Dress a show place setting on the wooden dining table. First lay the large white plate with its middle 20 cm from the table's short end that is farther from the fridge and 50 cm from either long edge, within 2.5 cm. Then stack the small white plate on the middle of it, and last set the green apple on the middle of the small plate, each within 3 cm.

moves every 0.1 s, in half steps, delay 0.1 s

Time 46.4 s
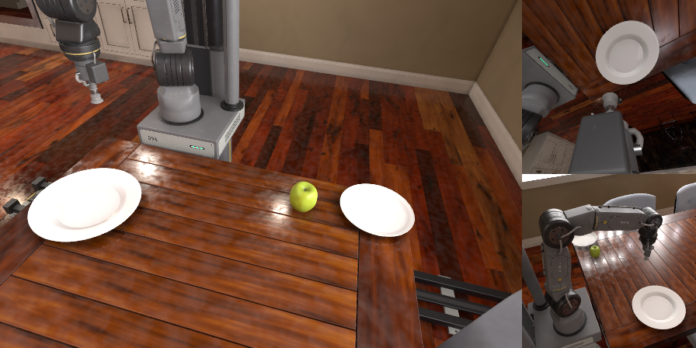C540 R411587410499600500450499413040e429523494

hold
R496508498497502501500
R490520497495506502500
R480540495489512504500
R470564492484520505500
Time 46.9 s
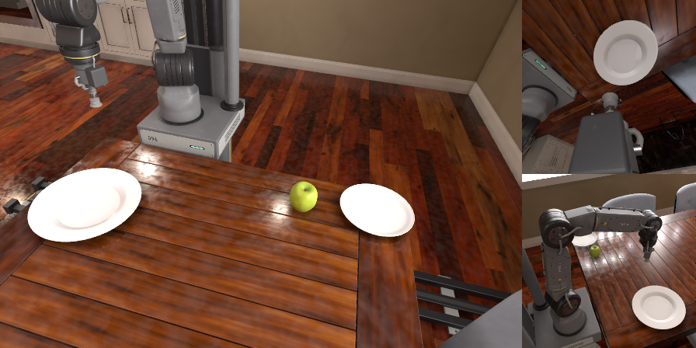C540 R409592409497600495446495416040e429523494

R464578491480524504500
R465586489478524505500
R467588490478524505500
R467588490476524504500
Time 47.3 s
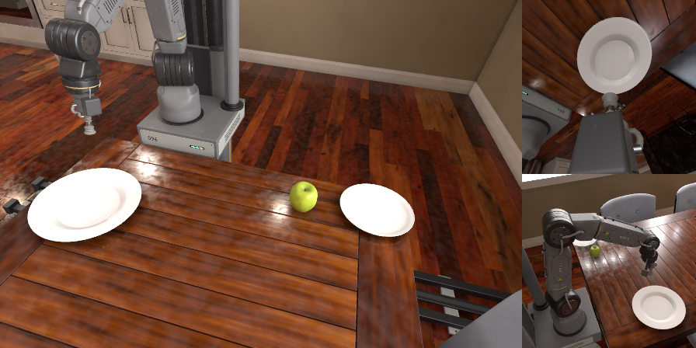C540 R401610407492598481432481429040e429524491

R469590491475524501500
R470590492475524501500
R472588493475524501500
R475584492476522499500
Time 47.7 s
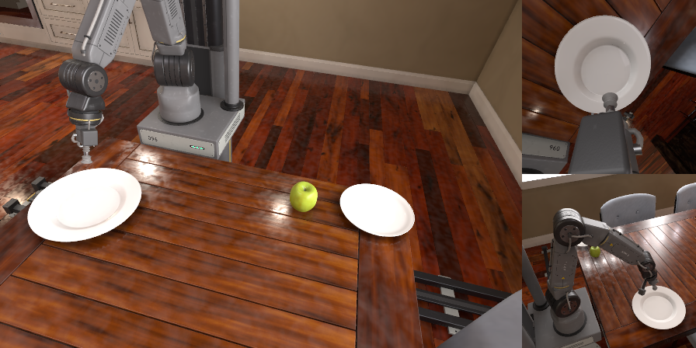C540 R395630405486593465421469448040e428526482

R479572494480518499500
R482558496485514499500
R487542498487512498500
R492526498491508500500
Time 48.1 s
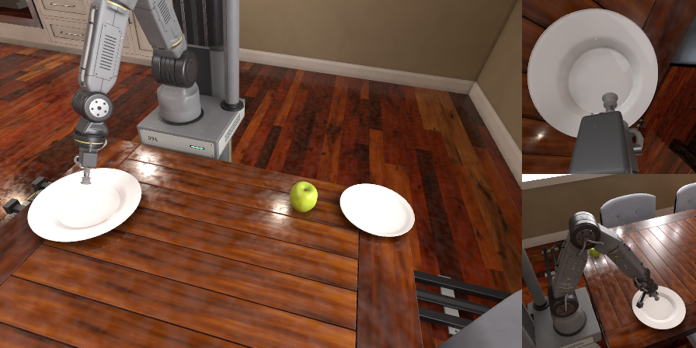C540 R391644404483588456415464462040e419530473

R498512499496502500500
R501506498498500499500
R500502500
hold
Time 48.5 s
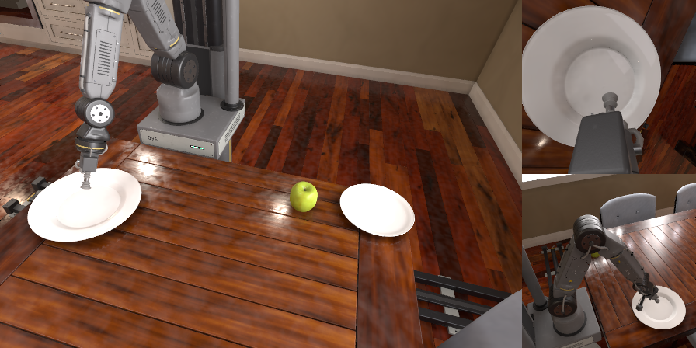C540 R390646404482587454414463464040e416531473

hold
R501502498503498499500
R499506497508498497500
R497512496515496496500
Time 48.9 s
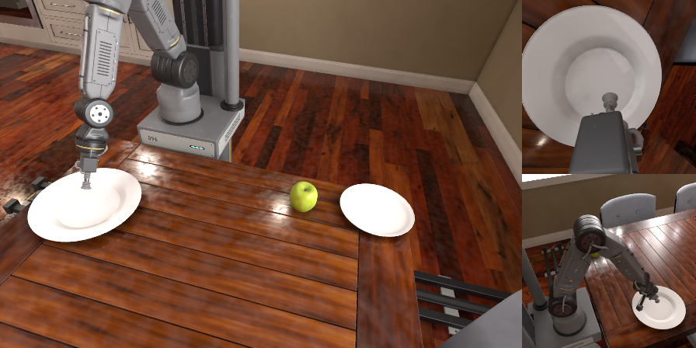C540 R390646403483588456414465462040e417531472

R495518493524492496500
R495524491530488493500
R497526492531488491460e518526451
R496526496530488493500
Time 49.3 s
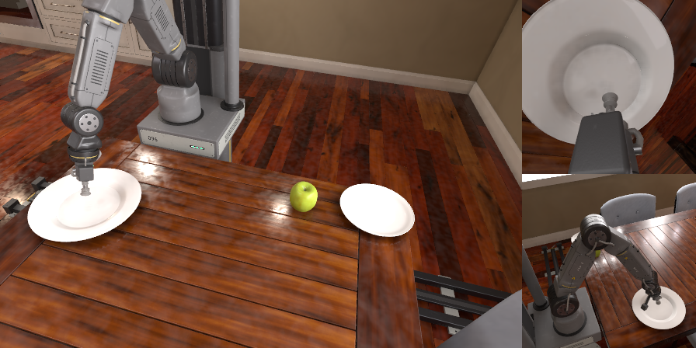C540 R389651402491596475416479450040e422536462

R497526496530488493500
R496524498527490491500
R498520499522490491500
R500518500517494493500
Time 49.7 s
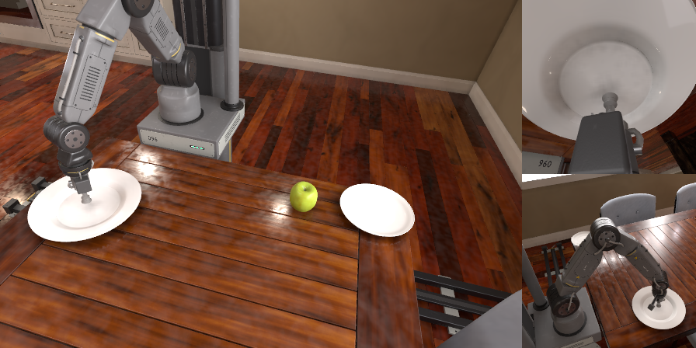C540 R389656401498600495420495440000e421542453

R501520498511496496500
R501520498505498498500
R500518500
R500510500
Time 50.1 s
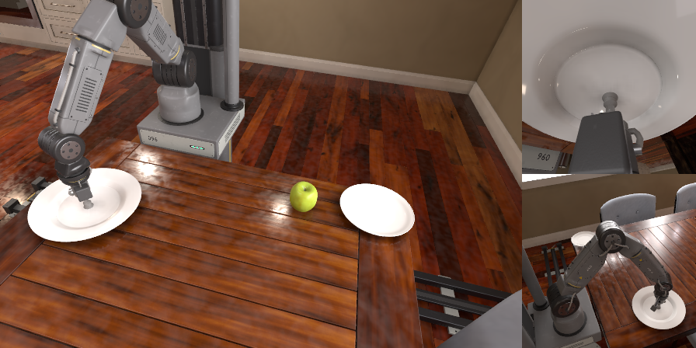C540 R389660401500600500421500438000e420545450

hold
R500502500
R500490500
R506468501
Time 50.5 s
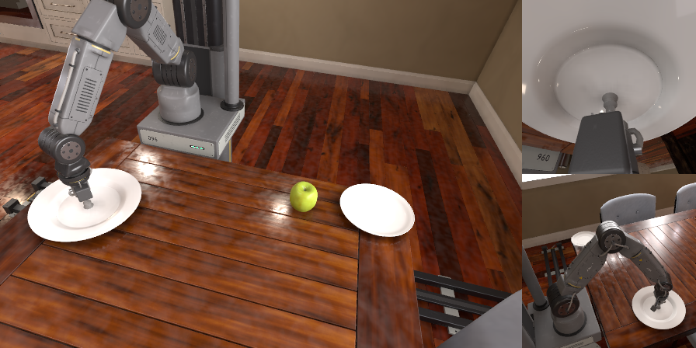C540 R389660401500600500421500438000e420545450

R516444499
R522444500
R524464501
R518484500
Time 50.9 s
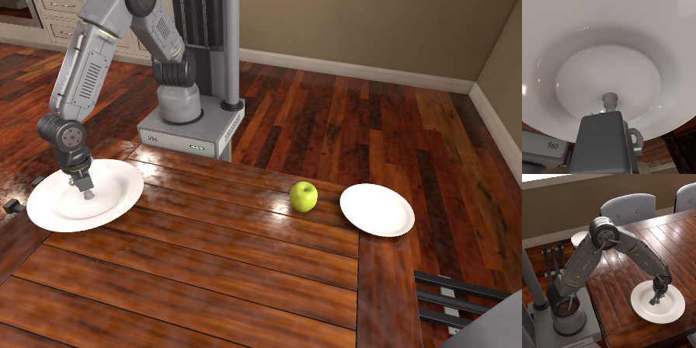C540 R393650401500600500421500439000e424540456

hold
R502496501
hold
hold
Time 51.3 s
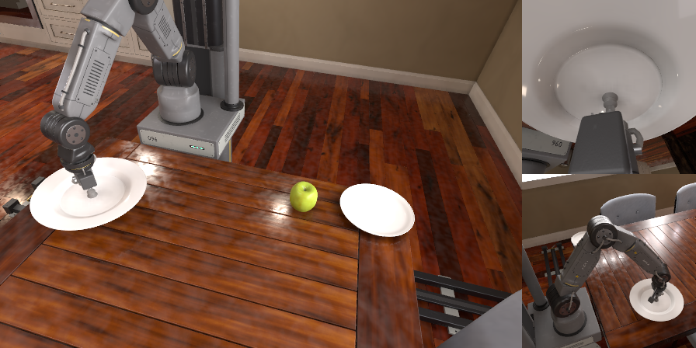C540 R394650401500600500421500438000e425539456

R507496499
R520496501500498500500
R541496503500496500500
R565494503500496500500
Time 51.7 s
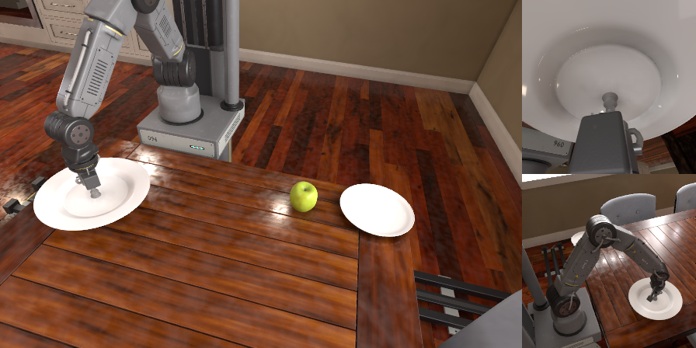C540 R397650401500600500422500438000e426539457

R586492502500496500500
R596494505500494500500
R598494504500492500500
R598496504501494498500e546496511
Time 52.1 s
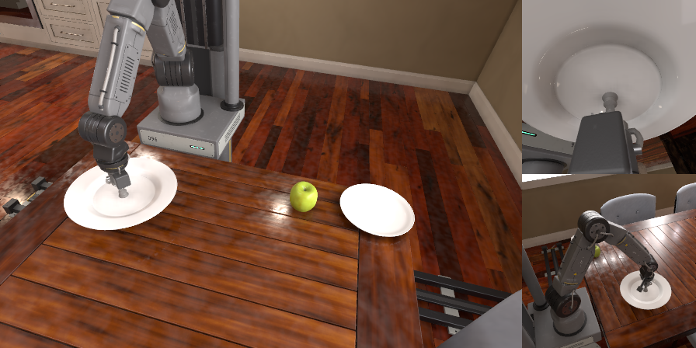C540 R420649402500600500425500434000e435536461

R599496502501494498500e546498511
R600496505500494500500e539498511
R598496504500494500500e535500511
R598496504500492500500
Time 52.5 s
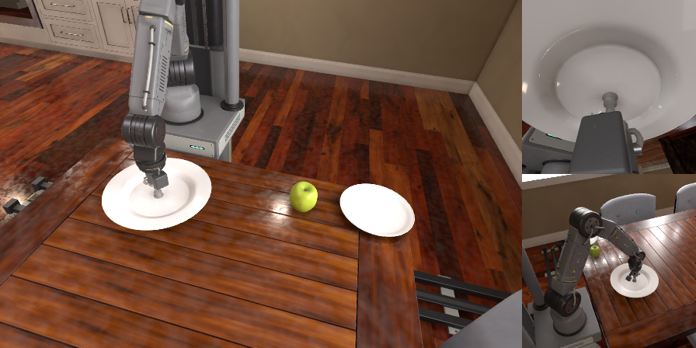C540 R442649403500600500428500431000e445536463

R598496504500494500500
R598496504500494500500
R598500504501494498500
R596506505501496498500
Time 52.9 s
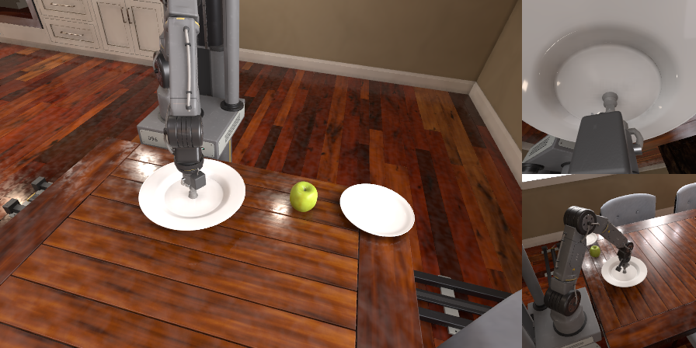C540 R464649404500600500431500428000e453537464

R577518502
R555534502
R530538499
R512530499
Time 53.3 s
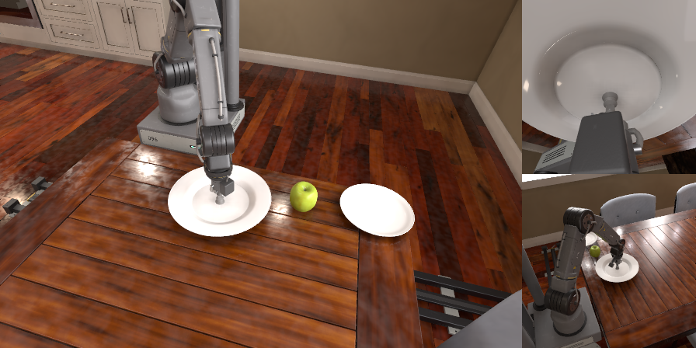C540 R477656404500600501432500427000e460542461

R502522501
R499514502
R500506500
hold
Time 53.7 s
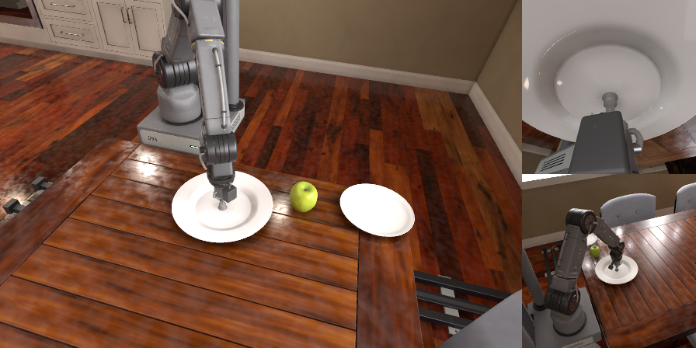C540 R478660405500600500432500427000e461544459

hold
R500506500500500500530
hold
hold
hold
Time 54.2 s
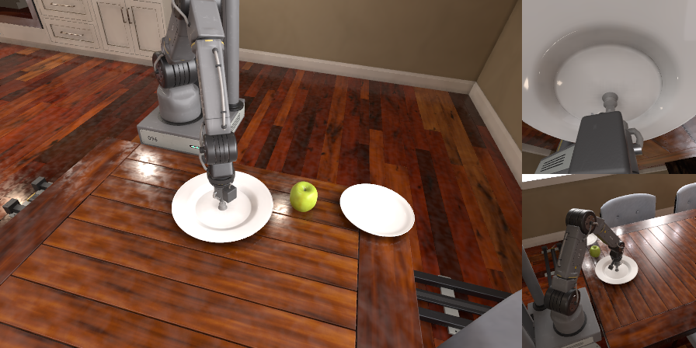C540 R478660405500600500432500427000e461544459

hold
hold
R499498502
R500484500498500499500
R507466499495498497500
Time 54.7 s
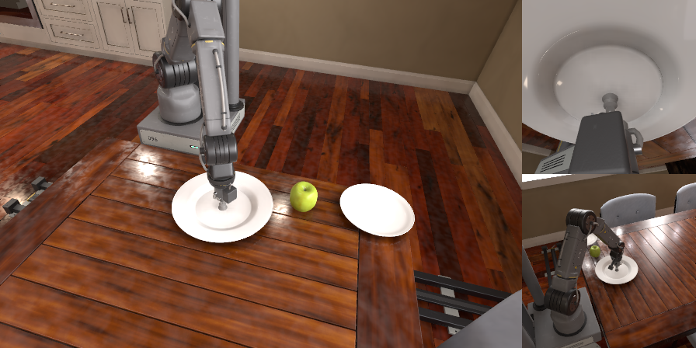C540 R478660405500600500432500427040e460543460

R530450497488498492500
R556440494482498487500e497470543
R579448494479496483500e506478538
R592460494479496483500
